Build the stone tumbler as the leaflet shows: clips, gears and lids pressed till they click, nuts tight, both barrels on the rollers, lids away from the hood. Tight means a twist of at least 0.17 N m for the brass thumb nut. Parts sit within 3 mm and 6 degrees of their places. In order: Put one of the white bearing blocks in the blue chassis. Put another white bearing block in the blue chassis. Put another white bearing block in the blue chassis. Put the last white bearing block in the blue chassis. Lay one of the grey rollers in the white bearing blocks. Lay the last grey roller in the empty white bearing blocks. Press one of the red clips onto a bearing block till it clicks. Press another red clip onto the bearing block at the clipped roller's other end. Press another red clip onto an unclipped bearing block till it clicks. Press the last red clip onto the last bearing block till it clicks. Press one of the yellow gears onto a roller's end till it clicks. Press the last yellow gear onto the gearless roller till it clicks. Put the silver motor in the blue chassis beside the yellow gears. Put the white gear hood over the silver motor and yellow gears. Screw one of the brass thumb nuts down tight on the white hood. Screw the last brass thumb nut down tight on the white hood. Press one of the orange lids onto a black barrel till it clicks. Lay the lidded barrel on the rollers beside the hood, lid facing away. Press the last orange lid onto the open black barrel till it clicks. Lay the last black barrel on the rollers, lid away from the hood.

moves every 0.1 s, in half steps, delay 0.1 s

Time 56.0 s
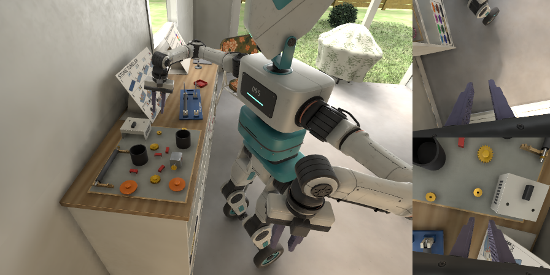C540 R438662486483599502401483502029e483607551 L549647318500600500599500484032e621601319

R442502409499502512500
R442504409499504512500
R440506411500504510500
R440506411500504510500
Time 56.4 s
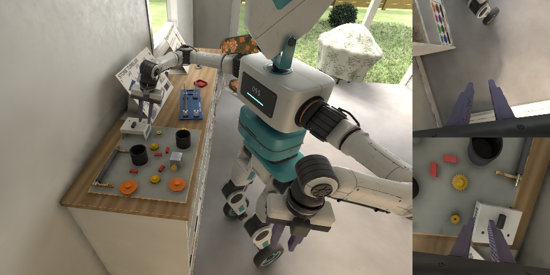C540 R426663466477597502403477504029e471608532 L549647318500600500599500484032e621601319

R440508411500504510500
R440510411499504512500
R440512411499504512500
R442514412500504510500
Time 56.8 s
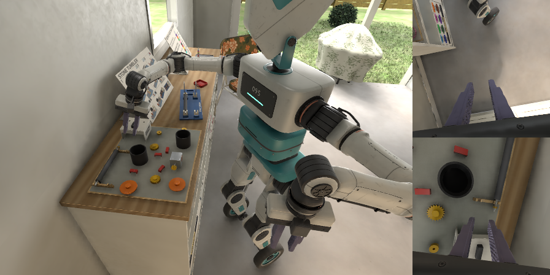C540 R413665446471596503405470508029e465609511 L549647318500600500599500484032e621601319

R443520413500502510500
R444526419499502512503
R453526433500502510500
R465524450501502508500
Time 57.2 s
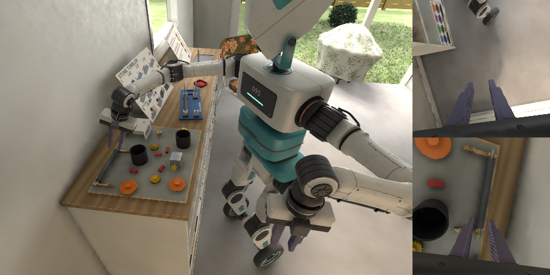C540 R402670428465594505407465510029e465610489 L549647318500600500599500484032e621601319

R480514474
R492506494498500503500
hold
hold
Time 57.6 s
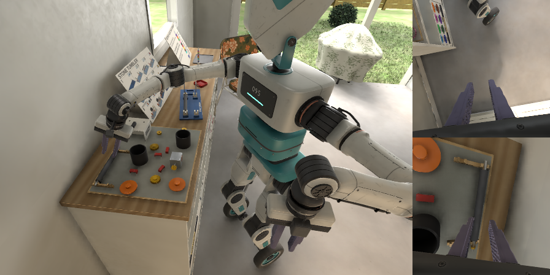C540 R399672425463593505408463511032e466611484 L549647318500600500599500484032e621601319

hold
hold
hold
hold
R497514500
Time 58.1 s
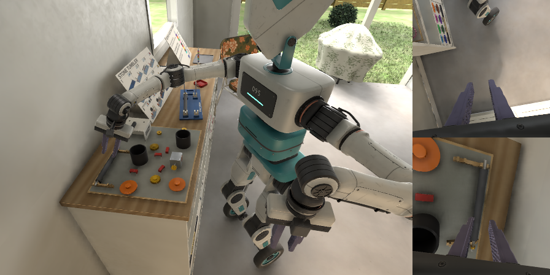C540 R399672425463593504408462511032e466611484 L549647318500600500599500484032e621601319

R494530501
R493542502
R493544502
R493540502
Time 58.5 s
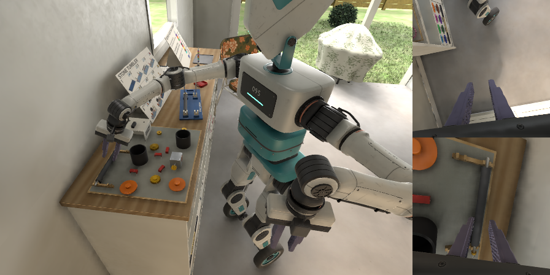C540 R398680425463593504408463511032e467614483 L549647318500600500599500484032e621601319

R494530501
R497516500
R498506499
hold
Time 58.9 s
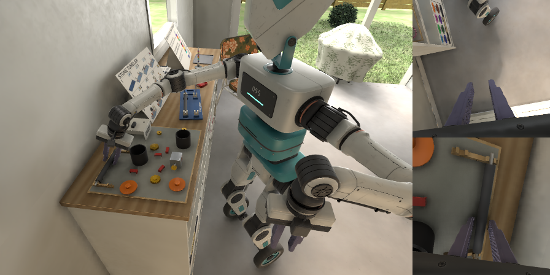C540 R397684425463593504408463511032e467616482 L549647318500600500599500484032e621601319

R498504499500500500468
hold
hold
hold
hold
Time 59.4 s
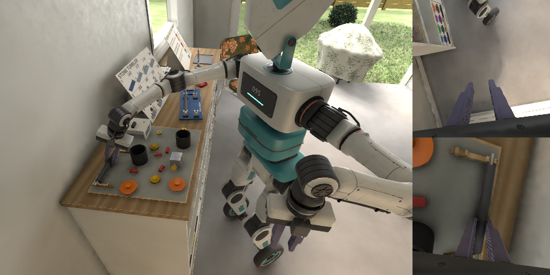C540 R397684425463593504408462511019e467616482 L549647318500600500599500484032e621601319

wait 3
R500484500
R502462501
R504440505
R510432513
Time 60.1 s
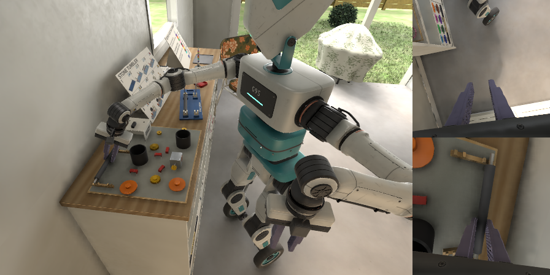C540 R398677426463593504408463511019e466613484 L549647318500600500599500484032e621601319

R521434532500498497500
R536442551499498494500
R551454568501498493500
R558464578502498491500
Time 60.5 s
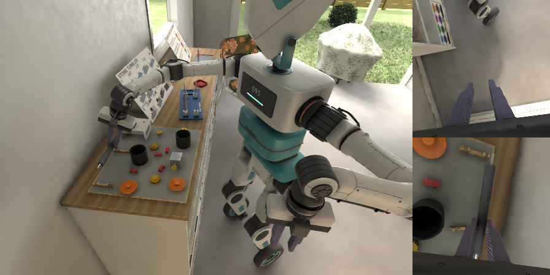C540 R405664436465594504407465509019e464608499 L549647318500600500599500484032e621601319

R562474583500496490500
R565480586500496490500
R565486589500498490500
R565490589500498490500
